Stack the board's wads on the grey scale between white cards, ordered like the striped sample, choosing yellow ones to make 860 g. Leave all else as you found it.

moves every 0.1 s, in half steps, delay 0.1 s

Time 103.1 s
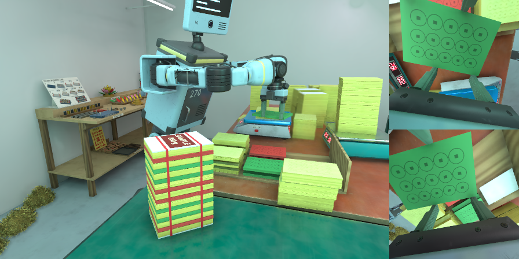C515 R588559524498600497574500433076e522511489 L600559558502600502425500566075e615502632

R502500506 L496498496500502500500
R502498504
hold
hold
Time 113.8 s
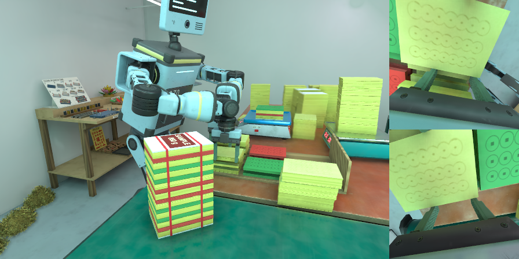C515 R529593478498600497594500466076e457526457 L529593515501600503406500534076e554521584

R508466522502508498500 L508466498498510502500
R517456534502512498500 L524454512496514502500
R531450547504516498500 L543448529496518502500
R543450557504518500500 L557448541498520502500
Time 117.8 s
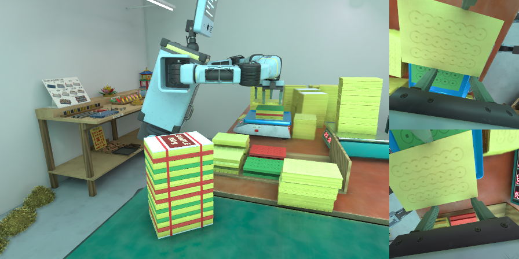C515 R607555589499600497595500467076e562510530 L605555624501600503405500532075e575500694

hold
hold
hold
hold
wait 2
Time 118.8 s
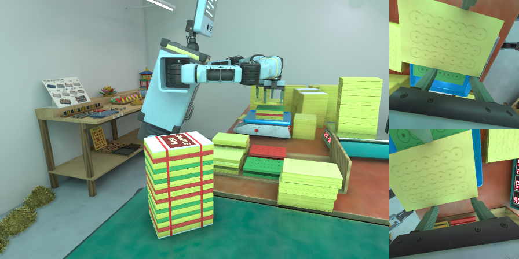C515 R612556597499600498594501467076e563510538 L610555633501600503406500533076e574501698

R529524565 L533526555
R521530544502502498500 L521532534
R511532526 L510532516
R504526512 L504526504
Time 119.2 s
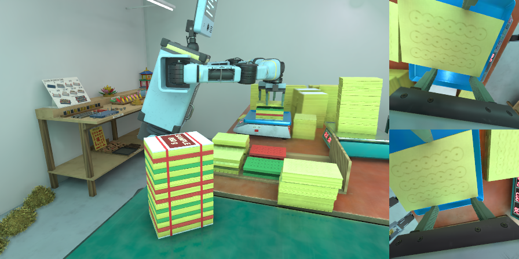C515 R618562609499600497594500465076e563510556 L616561644500600502406499534075e572504705

R498514498 L502514504
R494504488502500500500 L504504510
R492500482 L506500518
R492496480 L506496520
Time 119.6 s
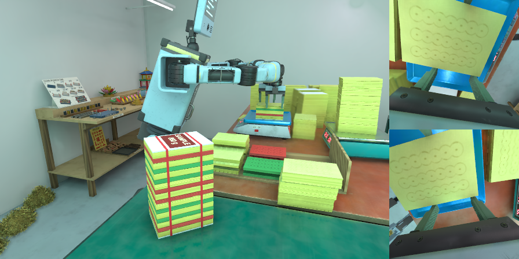C515 R618564608499600498594500466076e563512555 L617564645500600502406500534076e572506707

R497476472500494500500 L502476520500494500500
R497456456500488500500 L500456514500488498500
R491452432500480500500 L496452490500480498500
R484460412500472502500 L493460462500472500500
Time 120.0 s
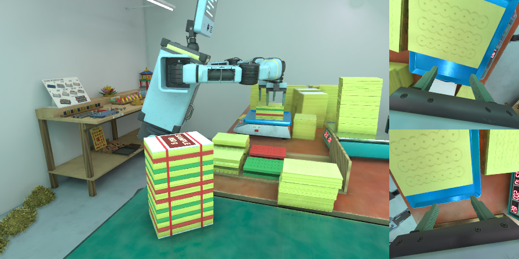C515 R616558600500600498596500472076e564510547 L618558649501600502404501528076e570504709

R476472401500468502500 L497472430500468502500e521478446
R468482399500468502500 L502482408500468502500
R466496401500470502500 L500494400502470500500
R468504405500472500500 L496502400500472500500
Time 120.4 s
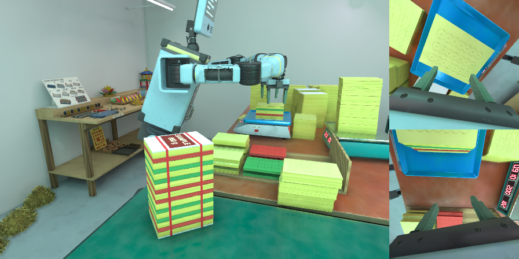C515 R610552578500600498600500495076e561508525 L617552633500600502400500505076e574500699

R478512420500476500500 L490512400500476500500
R489516440500480502500 L484516398500482500500
R493522452500484502500 L480522398500484498500
R493530454500488502500 L482530402498486498500
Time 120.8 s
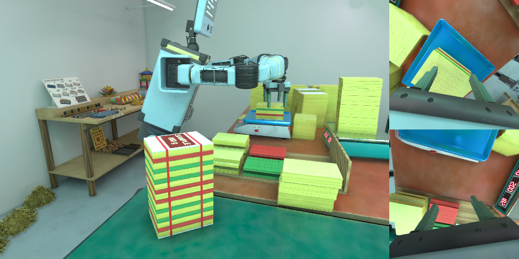C515 R606555562500600498599500513076e554510509 L614555610499600502401500488076e578501679

R491546440 L484546408
R489562428500498500500 L486560420
R491576440 L489576438500500500500
R493578462 L493578460
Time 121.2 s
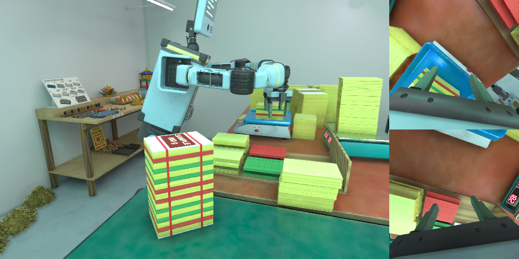C515 R604567548500600499599500517076e548515500 L611566591500600502402500483076e577506661

R496550484 L498550484
L500518498
R500498500
hold
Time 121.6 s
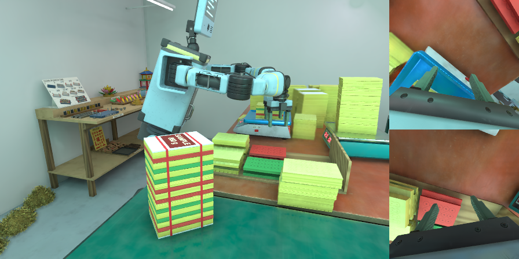C515 R603575545500600498599500517076e545520496 L610575588500600502402500483076e576512655

B500500499
B501498492
B504493479
B507489465
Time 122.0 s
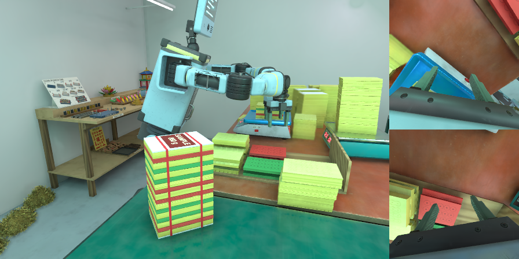C515 R602575542500600498599500515076e544520495 L610575585500600502401500484076e577513654

R502502494500500500500 B509485452
B511481441
B512479434
B513478429
